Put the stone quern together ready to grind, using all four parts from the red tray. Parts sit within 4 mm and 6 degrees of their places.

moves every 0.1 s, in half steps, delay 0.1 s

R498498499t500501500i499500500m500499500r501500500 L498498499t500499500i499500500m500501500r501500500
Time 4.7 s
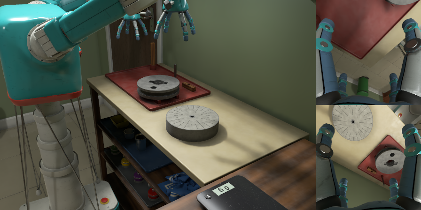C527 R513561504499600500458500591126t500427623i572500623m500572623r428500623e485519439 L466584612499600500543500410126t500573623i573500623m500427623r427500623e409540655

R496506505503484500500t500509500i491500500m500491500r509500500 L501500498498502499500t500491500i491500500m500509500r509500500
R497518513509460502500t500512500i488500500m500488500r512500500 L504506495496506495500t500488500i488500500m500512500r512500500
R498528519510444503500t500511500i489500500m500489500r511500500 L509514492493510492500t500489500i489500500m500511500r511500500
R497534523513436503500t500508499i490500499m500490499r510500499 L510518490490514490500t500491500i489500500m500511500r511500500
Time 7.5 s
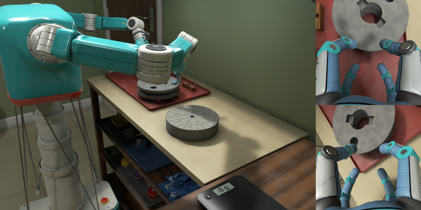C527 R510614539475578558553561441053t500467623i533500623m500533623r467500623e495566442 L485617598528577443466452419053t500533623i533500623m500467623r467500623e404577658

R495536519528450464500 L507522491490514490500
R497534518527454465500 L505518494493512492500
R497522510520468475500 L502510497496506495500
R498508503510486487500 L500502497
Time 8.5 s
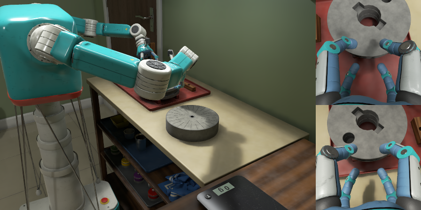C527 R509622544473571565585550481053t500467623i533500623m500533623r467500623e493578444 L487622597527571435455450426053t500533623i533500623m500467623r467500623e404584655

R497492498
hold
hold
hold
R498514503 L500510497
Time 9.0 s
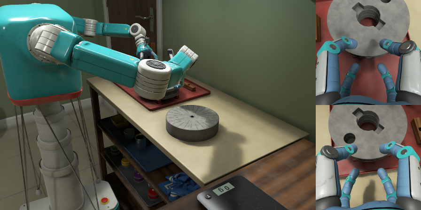C527 R509622544473571565585550481053t500467623i533500623m500533623r467500623e493578444 L486622597527571435455450426053t500533623i533500623m500467623r467500623e404584655

R495530506 L501524496
R494540508 L501534496
R493542512 L502534494
R491532515 L504524485
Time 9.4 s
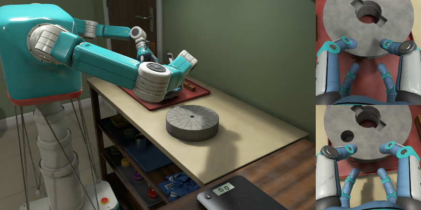C527 R508628545473571565585550481053t500467623i533500623m500533623r467500623e493581445 L487627596527571435455450426053t500533623i533500623m500467623r467500623e404586654

R490518520 L506512479
R490506523 L508504481
R488500521t500504500i496500500m500496500r504500500 L506498479t500495500i496500500m500504500r504500500
R489498517t500505499i493500499m500493499r507500499 L506496482t500491498i488500497m500512497r512500497
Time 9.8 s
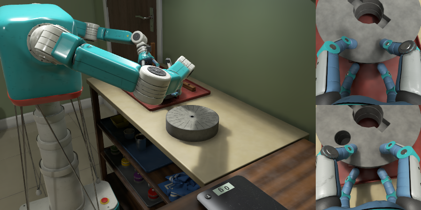C527 R506633549473571565585550481053t500467623i533500623m500533623r467500623e493584449 L488631592527571435455450426053t500533623i533500623m500467623r467500623e406588651

R491498515t500516494i478500492m500478492r523500492 L504496485t500497500i497500500m500503500r503500500
R494498511t500527487i464500481m500464481r537500481 L502496491498502499500t500495499i492500498m500509498r509500498
R494496508502500501500t500520491i471500485m500469485r532500484 Lt500502501i503500501m500502500r503500500
Rt500491504i506500503m500502502r500500501 Li502500501
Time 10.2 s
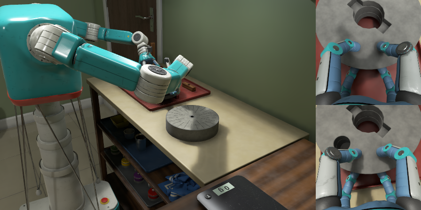C527 R506633551473571565585549481034t500480619i523500620m500527622r471500622e493584450 L489631591527572436455450426045t500528623i527500622m500469623r469500623e407588650

Rt500483507i513500506
R491498511t500480508i515500507m500505502 L500492490t500501500m500503500r504500500
R491482511t500492502i514500504 L502478491
R491462511t500501500i503500501r501500501 L501458493m500504500r505500500
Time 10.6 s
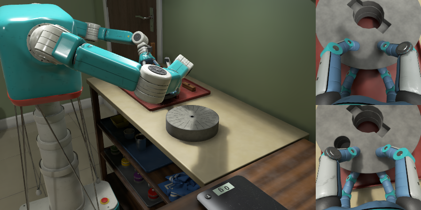C527 R506633551473571565585550481046t500470624i528500623m500529623r470500623e493584450 L489631591527572436455450426046t500529623i528500623m500469623r469500623e407588650

R492440524t500504499i498500499e511470511 L498438509m500506499r507500499
R488420541t500503499m500495499r506500499e516462525 L495416529r509500498
R484412563i497500499m500493498r509500498e519464548 L490412553m500510498r510500498
R480424578m500491498r510500498e518470565 L487424569m500511497r511500497
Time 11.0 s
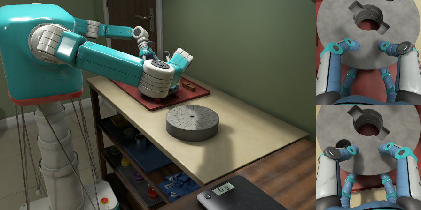C527 R505625555473571564584550480052t500471624i531500624m500536625r464500625e495579453 L489623594526571435455450426050t500529623i528500623m500466625r466500625e406584653

R481432589m500489497r511500497 L489434580m500511497r512500497
R480438594m500488497r512500497 L486438583500500497500m500512496r513500496
R478440594m500487497r513500496 L483440583m500513496
R478442594m500486496r514500496 L483444583r514500495
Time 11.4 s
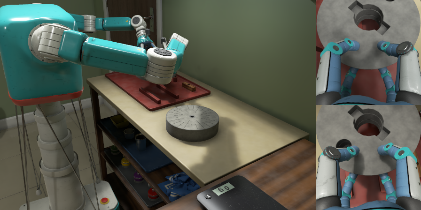C527 R502615572472572564584550480051t500471623i529500623m500535624r465500625e498575468 L486613611526571435455449426049t500529623i528500623m500467625r467500625e400578659

R478446594m500486496r515500495 L485448585m500513495r515500495
R476448596m500485496r515500495 L487450586m500514495r515500495
R476450596m500484495r516500495 L487452586500500497500m500515495r516500494
R476456593m500483495r516500495 L485456582m500515495
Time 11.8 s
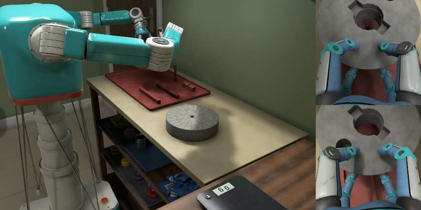C527 R499609592473572564584550480050t500471623i529500623m500534624r467500624e496571487 L482607631526571435455449427048t500529623i528500623m500468624r467500624e396574663

R478466577m500482494r517500494 L487466566r517500494
R481472557m500481494r518500494 L492474547m500516494r517500494
R487476530m500481494 L497476520r518500494
Rm500480493r519500493 Lm500517494r519500493
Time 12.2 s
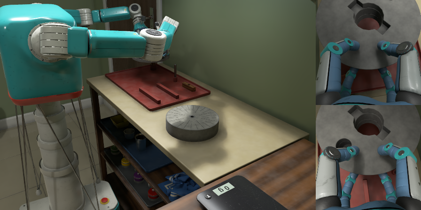C527 R496606608473572564584550480049t500471623i529500623m500534624r467500624e490568504 L479604647526571435455449427047t500529623i528500623m500468624r468500624e395571664

Rm500479493 Lm500517494
Rr520500493 Lr520500493
Rm500478492 Lm500518493
Rm500477492r521500492 Lr521500492
Rm500476492 Lm500519493 B494500493
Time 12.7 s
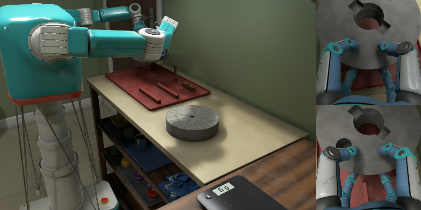C527 R496606609473572564585550480049t500471623i529500623m500533624r468500624e490568505 L479604648526571435455449427047t500529623i528500623m500468624r468500624e395571664

Rm500476491r522500492 Lr522500492 B484500482
Rm500476491 Lm500519493 B474500469
R487470497m500476491r522500492 L497470485m500520492r523500491 B464500457
R490472500m500475490r522500491 B455500444
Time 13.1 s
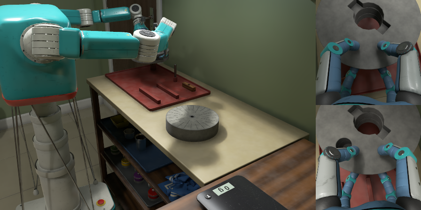C527 R494607602476572565583550476048t500471623i529500623m500532624r469500623e483568498 L479605642523571434452449429047t500529623i528500623m500469623r468500623e395571661

R492474501 Lm500521492 B448499433
R492474501m500475490r522500491 L501474488r524500491 B442498422
L499474489 B438498411
Rm500475490 Lm500522491 B437497404
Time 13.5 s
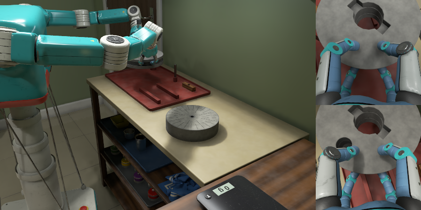C527 R482607579486572568579550464046t500471623i529500623m500531623r470500623e456568477 L473605620513571431442449436046t500529623i528500623m500469623r469500623e393571652

Rm500475489r522500491 L501476488r525500490 B437496402
R494476508m500474489 B440494404
Lm500522491r525500490 B445491409
Lm500523491r525500490 B452489416
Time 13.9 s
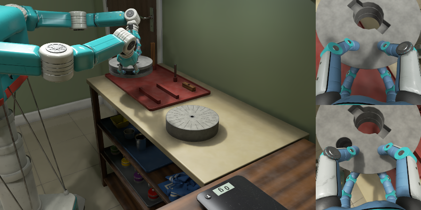C527 R464606548501572570570549448046t500471623i529500623m500531623r470500623e418569455 L464604591498571430430449450046t500529623i528500623m500469623r469500623e393571639

B459487423
Lr526500490 B468484434
R496474512m500473488r522500490 L498476493r526500489 B477482445
Lm500523490 B488481458
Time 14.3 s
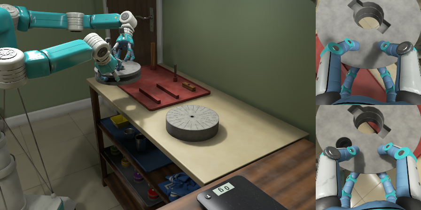C527 R449606530511572569561549438046t500471623i529500623m500530623r470500623e390569445 L456604572488571431423450461045t500529623i528500623m500470623r470500623e393571630

R495474514r523500490 B499479463
L499474484r526500489 B510478467
B519477475
Lr526500489 B527475477
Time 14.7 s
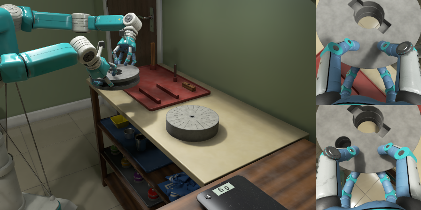C527 R449606513520572566553549431044t500471623i529500623m500528623r472500623e379568436 L461604554479572433418450471045t500529623i528500623m500471623r470500623e406571620

Rr521500491 B533474469
B537472461
Rm500476489 B539470456
Rr521500492 Lr526500488 B539468457
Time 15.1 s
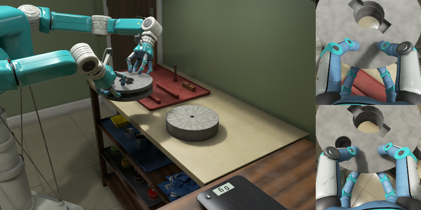C527 R460606488530572562541549423044t500471623i529500623m500528623r472500623e378568423 L478604527469572438415450485045t500529623i528500623m500471623r470500623e435571600

B537466463
Rr520500492 Lr527500488 B532464473
B524462485
L487472497 B516460499
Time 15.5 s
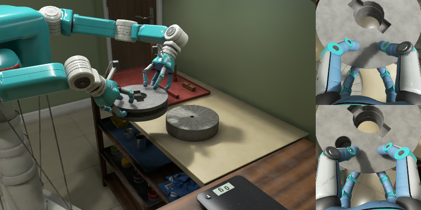C527 R469607456541572556526550417044t500471623i529500623m500528623r472500623e376568408 L494605491457572445414450501044t500529623i528500623m500471623r471500623e464571571

B508459515
R498472519m500477489 L488472499m500522491 B508458530
R499472524r520500493 L489474501 B518459541
Rr519500493 L493476489r524500489 B531461557
